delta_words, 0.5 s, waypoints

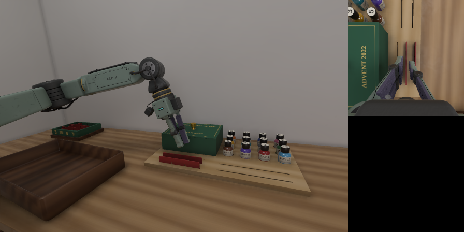R 9 207 527, 31 94 -13, -40 0 -92, 14. Base. Camera 293, -1 23 97, 100 6 0

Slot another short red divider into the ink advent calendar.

R down 42 near 1 tipaway 0 B500500500
